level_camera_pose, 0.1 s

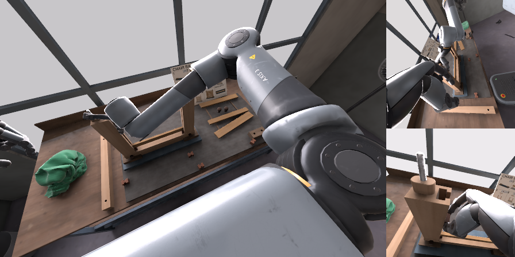R -308 461 324, -36 92 -16, -18 10 98, 7, tips 17 29 123, 25 61 125, 6 45 64, -14 43 56. L -439 300 128, 4 99 -12, -67 -6 -74, 18, tips 17 -22 123, 26 -70 125, 6 -44 75, -13 -41 67. Base. Head -24 55. Camera 742, 0 82 57, 100 0 0
R423615331464592484482510598007t500500500i500500500m500500500r500500500 L390575282504599488433494426018t500500500i500500500m500500500r500500500 B500500500 E500500

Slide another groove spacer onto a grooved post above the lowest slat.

R423624331464592486482508598000t505520494i498482492 Li499501500r500500499
